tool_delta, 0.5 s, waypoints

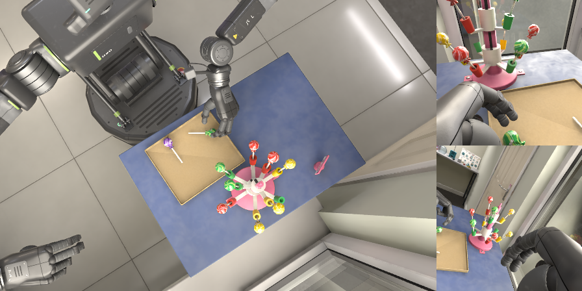R -341 839 -82, 38 89 24, 90 -42 12, 34, tips 15 22 125, 23 71 126, 6 71 126, -10 40 66, -21 39 59. L -31 1044 227, -39 81 -43, -64 10 76, 33, tips 15 -23 124, 24 -71 126, 6 -71 125, -10 -40 66, -21 -39 60. Camera 1899, -1 99 16, 100 1 0

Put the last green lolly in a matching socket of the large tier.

R501502501500500500501t500500500i500500500m500501500r500500500l500500500 L498499500500500500501t500500500r500499499l500500500
